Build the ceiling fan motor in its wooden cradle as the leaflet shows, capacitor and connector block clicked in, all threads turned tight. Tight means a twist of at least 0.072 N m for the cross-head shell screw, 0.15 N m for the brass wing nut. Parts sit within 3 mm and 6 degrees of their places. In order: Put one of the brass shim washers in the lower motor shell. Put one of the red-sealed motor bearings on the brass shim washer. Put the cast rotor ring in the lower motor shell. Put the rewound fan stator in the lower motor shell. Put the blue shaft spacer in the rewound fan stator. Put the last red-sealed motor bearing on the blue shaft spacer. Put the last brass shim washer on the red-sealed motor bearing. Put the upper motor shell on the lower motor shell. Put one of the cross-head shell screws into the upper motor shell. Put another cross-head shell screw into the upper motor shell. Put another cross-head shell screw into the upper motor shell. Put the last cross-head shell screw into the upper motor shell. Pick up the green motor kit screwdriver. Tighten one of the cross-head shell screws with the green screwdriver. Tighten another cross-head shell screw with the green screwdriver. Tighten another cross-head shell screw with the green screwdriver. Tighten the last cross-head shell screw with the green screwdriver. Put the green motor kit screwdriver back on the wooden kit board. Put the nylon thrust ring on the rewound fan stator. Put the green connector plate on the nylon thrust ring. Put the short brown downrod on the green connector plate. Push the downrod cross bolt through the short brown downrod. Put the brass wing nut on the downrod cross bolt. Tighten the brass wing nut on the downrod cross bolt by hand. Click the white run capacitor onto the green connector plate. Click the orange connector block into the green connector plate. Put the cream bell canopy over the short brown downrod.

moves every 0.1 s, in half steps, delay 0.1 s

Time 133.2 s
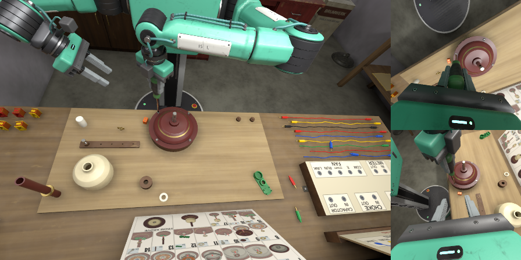C559 R447611355567574506509500400044e336593404 L482624360500600500568500427029e575566354

L502504503500616500500
L502504503500616500500e498528494
L502504506499618498500
L502504506499616498500
L505504504500614500500
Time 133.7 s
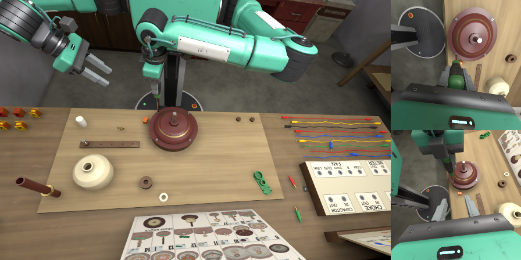C559 R447611355567574506509500400044e336592404 L482624361500600500469500405029e574572352

L505504504500616500500e500524497
L507504503500618500500
L506504501500618500500
L506504501500618500500e499520498
L504504502499618498500
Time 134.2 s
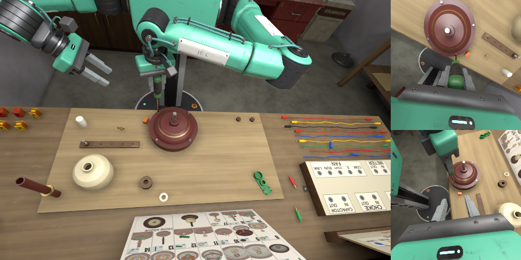C559 R447611355567574506509500400044e336593404 L483624361500600500402500481029e575578352

L504504502499614498500
L504504499500608500500
L503504500500570500500
hold
hold
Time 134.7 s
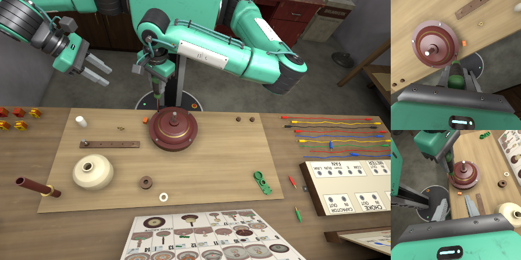C559 R447611355567574506509500400044e336593404 L483624361500600500420500559029e575581351

hold
L501496502500496500500
L501490502500484500500
L505488504500446503500e502484503
L505492504500408503500e508478504
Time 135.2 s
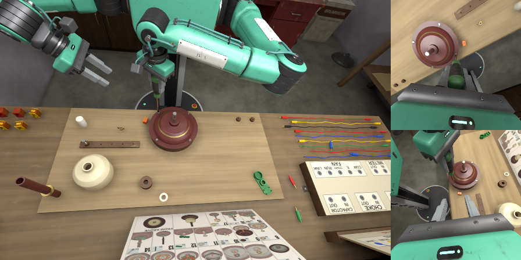C559 R447611355567574506509500400044e336593404 L483623361501600500414500551029e575579351

L500496503500390500500e501480502
L498500504500388500500
L497498502500388500500
L498498501500388500500e500478503
L500498500500386500500
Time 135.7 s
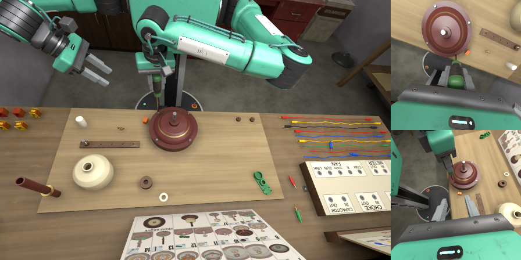C559 R447611355567574506509500400044e336593404 L483623361500600500412500453029e575574352

L500496503498386501500
L503498500501384502500e503478505
L502498499501386502500
L499498498500388500500
L500498500500388500500
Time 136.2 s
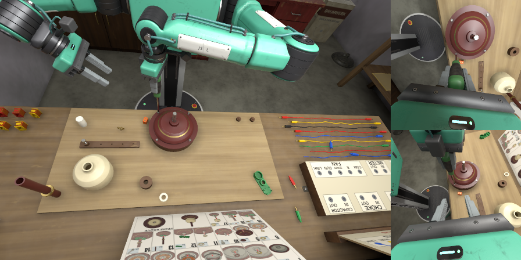C559 R447611355567574506509500400044e336593404 L482623361500600500497500400029e575568353

L501496502498386501500e505474507
L507498503500386503500
L506498498501386502500e504472509
L504498499501386502500
L501498502500386500500
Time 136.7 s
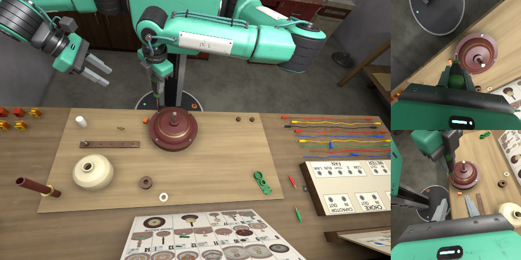C559 R447611355567574506509500400044e336593404 L483623360500600500586500448029e575560355

L501498502500386500500
L503496500500384500500e498466511
L508498504500388503500
L508500504500386503500
L502502503500394500500e495468511
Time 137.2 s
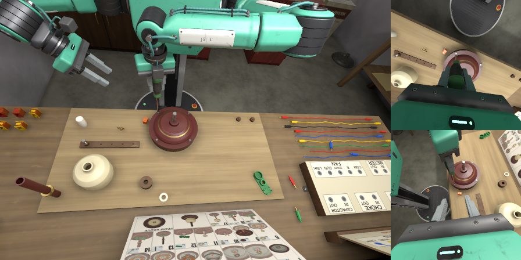C559 R447611355567574506509500400044e336593404 L483623360500600500587500550029e576552358

L500506503500438500500
L501510502500490500500
L503506500500548500500
L500504500500592500500
L500504500500612500500e502536486
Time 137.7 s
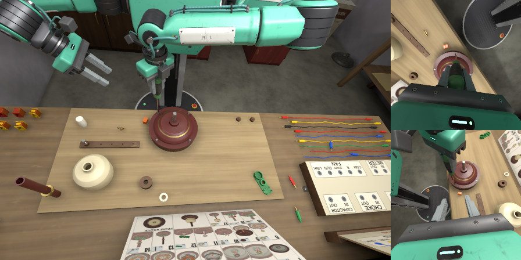C559 R447611355567574506509500400044e336593404 L483624360500600500579500561029e575553358

L500504500500614500500
L502504503498616501500
L502504503498616501500
L498504504499616498500e498530490
L500504503499616498500
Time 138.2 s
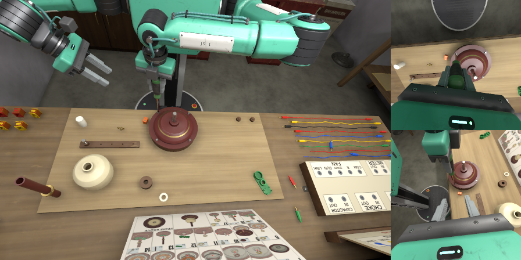C559 R447611355567574506509500400044e336593404 L483624360500600500592500461029e575561355

L499504506499616498500
L502504503500616500500e500530493
L502504503500616500500
L503504505500616500500
L502504506499616498500
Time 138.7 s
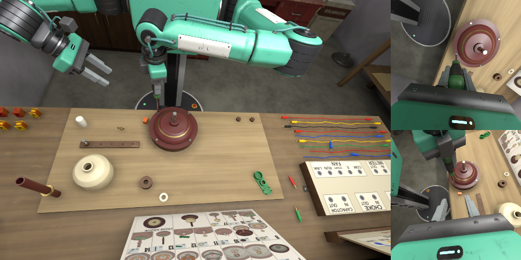C559 R447611355567574506509500400044e336593404 L482624361500600500511500401029e575568353

L502504506499616498500e498524494
L505504504500616500500
L505504504500618500500
L507504503500616500500e500526497
L504504499502616499500
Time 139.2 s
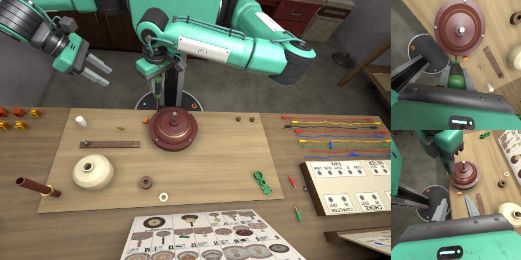C559 R447611355567574506509500400044e336593404 L483624361500600499418500442029e575574352

L504504502499616498500
L502504503499616498500e498518497
L506504501500618500500
L506504501500608500500
L504504502500570500500
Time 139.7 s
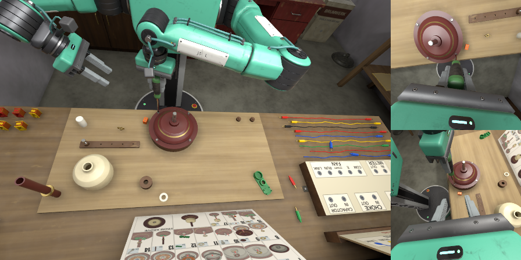C559 R447611355567574506509500400044e336593404 L483624361500600500409500542029e575579351

hold
L502504503500506500500
hold
L504502502
L502496503500496500500
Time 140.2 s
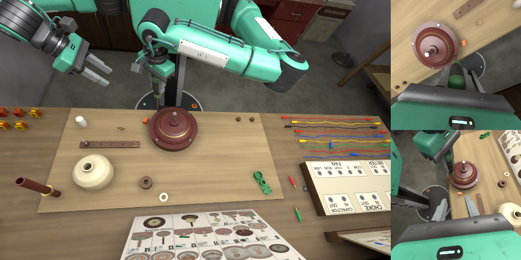C559 R447611355567574506509500400044e336593404 L483624361500600500420500560029e575580351

L502490503500482500500
L500488503500446500500
L500492503500408500500e501480502
L501498502501390502500e505476504
L501498502501388502500
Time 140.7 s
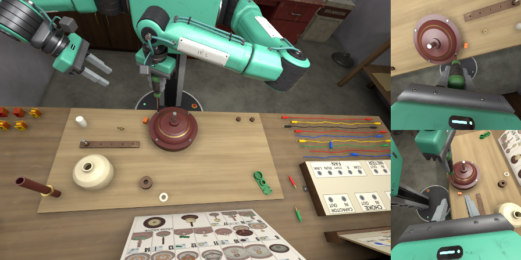C559 R447611355567574506509500400044e336593404 L483623361500600500401500515029e575576352

L500498503500386500500
L498498501500386500500
L497496500500386500500e498474504
L500498500500386500500
L502498503498386501500
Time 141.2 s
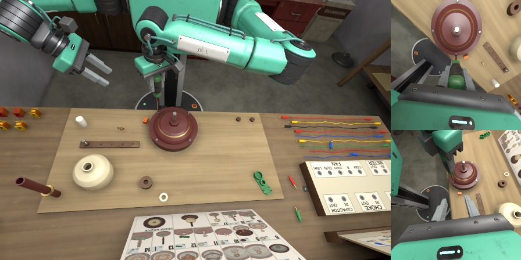C559 R447611355567574506509500400044e336593404 L482623361501600500438501422029e575570353

L502498503498386501500
L502498499501386502500e502476506
L500498497501386502500
L503498498501386502500
L500496500500386500500e500472507
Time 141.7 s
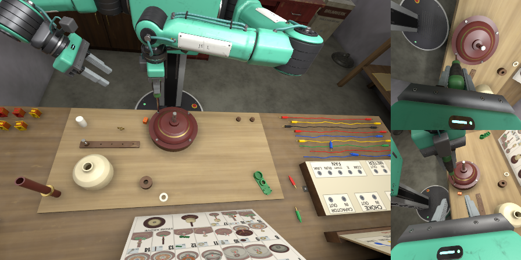C559 R447611355567574506509500400044e336593404 L482623360500600500539500408029e575563354

L501498502500386500500
L502498503498386501500
L507498503500386503500e502470510
L507496500501388502500
R502498503 L506496501501386502500
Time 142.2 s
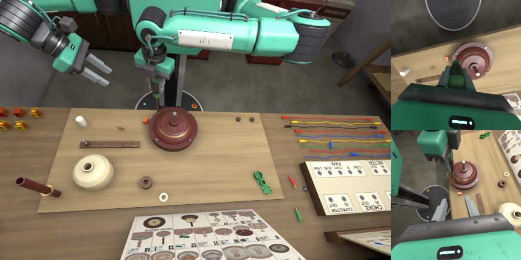C559 R447611355567574506509500400044e336592404 L483623360500600500599500489029e575555357

L501498502500386500500e494468512
L502500503500386500500
L503502505498396501500
L503506505498438501500
L503510500500492500500e497500500
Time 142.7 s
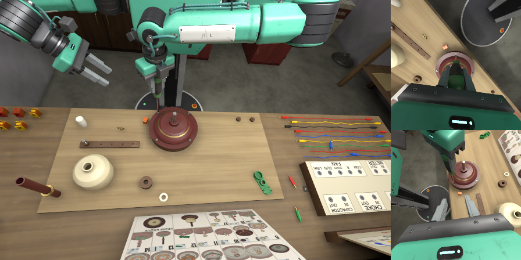C559 R447611355567574506509500400044e336593404 L483624360500600500564500577029e574547360

L501508502500548500500e501518492
L500504500500590500500e505532487
L500504500500612500500
L501504502500616500500
L501504502500618500500e502538486
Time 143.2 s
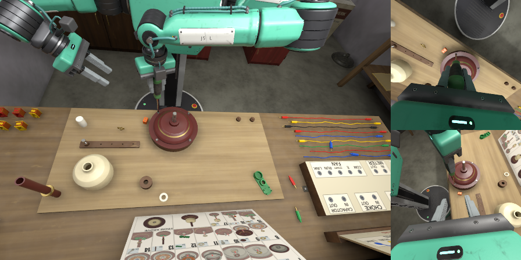C559 R447611355567574506509500400044e336593404 L483625360500600500597500524029e575555357

L501504502500616500500
L501504502500614500500
L498504504499616498500e499534488
L499504506499618498500
L499504506499616498500
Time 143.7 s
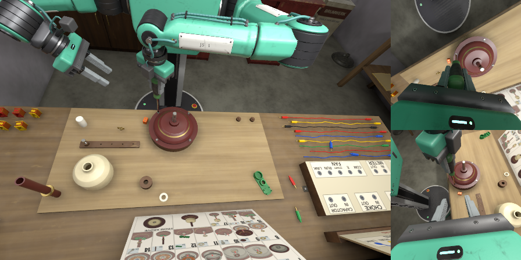C559 R447611355567574506509500400044e336593404 L482625360500600500568500426029e575563355

L502504503500614500500e500528493
L503504505500618500500
L503504505500616500500
L505504504500618500500
L505504504500618500500e499526496
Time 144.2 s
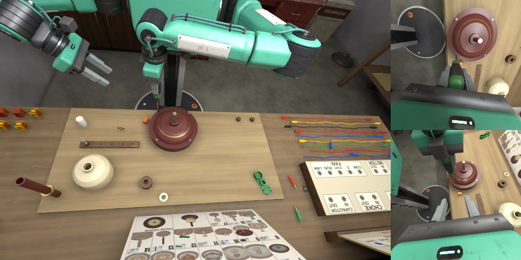C559 R447611355567574506509500400044e336593404 L482625361500600500469500405029e575570353

L505504504500616500500
L503504505499614498500
L502504503499616498500
L504504502499618498500e498520497
L506504501500618500500
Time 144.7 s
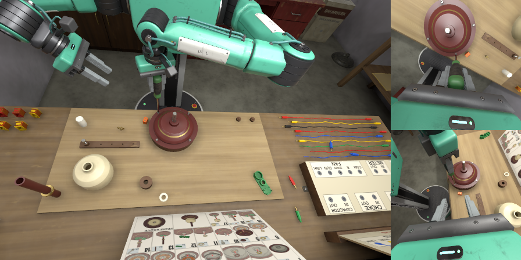C559 R447611355567574506509500400044e336593404 L483625361500600500402500481029e575575352

L506504501500616500500
L506502501500608500500
L504496502500562500500
L502490503500508500500
L502488503500450500500e497482502
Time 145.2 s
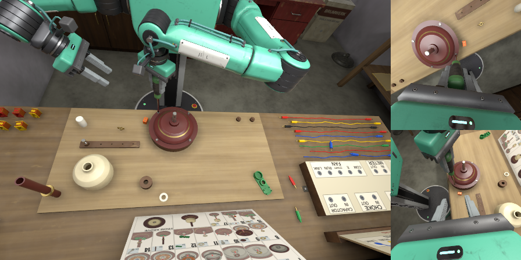C559 R447611355567574506509500400044e336593404 L484624361500600500417500556029e576578352

L500492503500406500500e495472503
L498496504500386500500
L498498504500382500500
L498498501500382500500
L502498499501382502500e499474506
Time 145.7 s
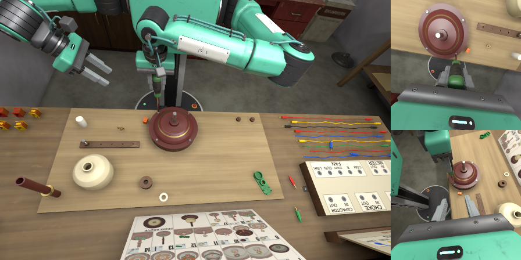C559 R447611355567574506509500400044e336593404 L483623361500600500405500470029e575572352

L504498502500382503500
L500496503498382501500
L498498501500382500500
L502498499501380502500e497474507
L502498499501382502500
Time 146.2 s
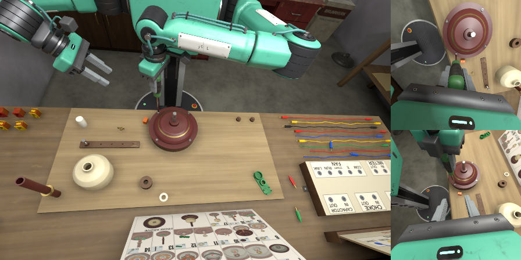C559 R447611355567574506509500400044e336593404 L482623361500600500484500401029e575565354

L503498498501382502500
L500500500500382500500e497472507
L500502500500390500500
L501500502500432500500
hold
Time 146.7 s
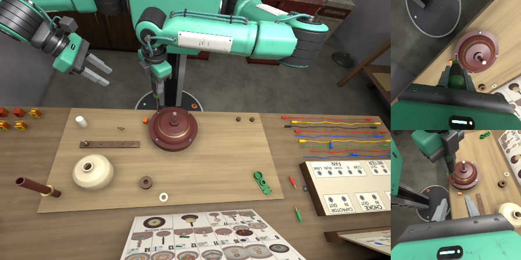C559 R447611355567574506509500400044e336593404 L482624360501600500577500436029e575559356

L505498504498496501500
L503498505
L501496502500500500500
hold
hold
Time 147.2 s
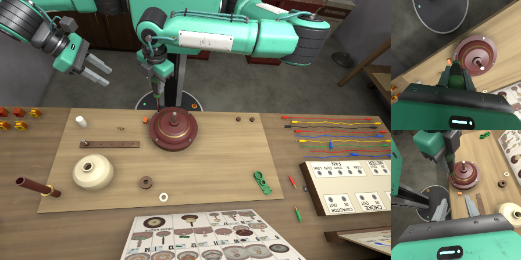C559 R447611355567574506509500400044e336593404 L483624360500600500580500440029e575559356

L501506502500504500500
L502510503500514500500
L502508503500548500500
L502504503500586500500e501522494
L502504503500606500500
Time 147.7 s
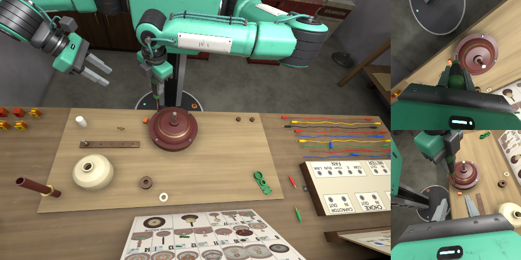C559 R447611355567574506509500400044e336593404 L482625360500600500562500422029e575562355

L502504503500606500500
L502504503500608500500e500528493
L502504503500608500500
L502504506499608498500
L502504506499608498500e503524493
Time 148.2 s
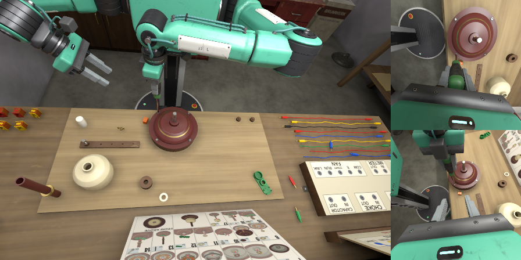C559 R447611355567574506509500400044e336593404 L482625361500600500469500405029e575568353

L505504504500610500500
L505504504500608500500
L506504501500606500500e502524496
L506504501500610500500
L506504501500608500500
